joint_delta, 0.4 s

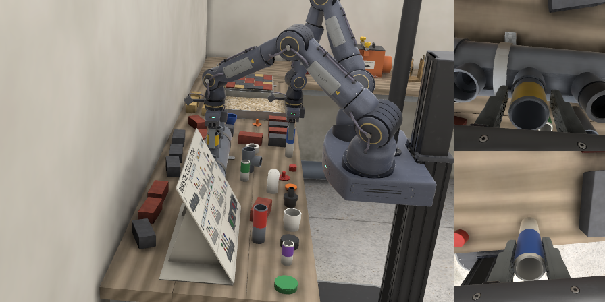R joints 8 24 -18 137 -45 16 19, 279 -301 92, 0 0 -100, 0 -100 0, 31. L joints -30 61 -14 67 -8 60 27, 561 -8 158, 0 0 -100, 0 -100 0, 52. Torso joints 563. Base. Camera 415 1753 859, 5 -92 -38, -100 -7 5

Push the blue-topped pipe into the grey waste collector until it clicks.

R506334596482625698404469 L488436499501496564489500 B500500500
